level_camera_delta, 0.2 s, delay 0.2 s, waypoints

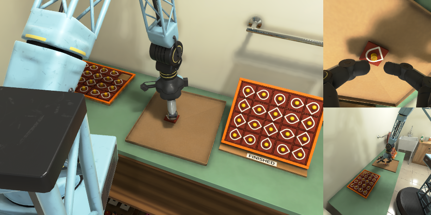R 68 729 854, 13 99 11, -6 -10 99, 23, tips 0 -24 158, 30 123 159, 0 22 160, -30 125 157. Camera 772, 2 64 77, 100 -4 0

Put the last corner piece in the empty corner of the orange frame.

R500501500499499499498t500502500i500502498m500498500r500499500
